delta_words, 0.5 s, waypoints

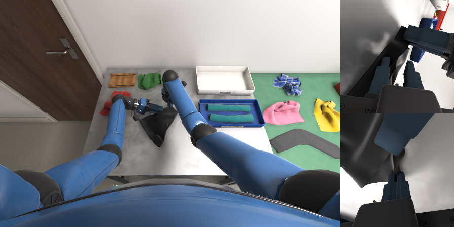R 0 756 495, 0 100 0, -69 0 73, 2. L -63 750 452, 91 42 2, 42 -91 1, 26. Base. Head 0 60. Camera 785, 0 87 50, 100 0 0

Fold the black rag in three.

R right 0 tipaway 0 close 2 L left 2 down 1 near 1 tipaway 0 close 18 B500500500
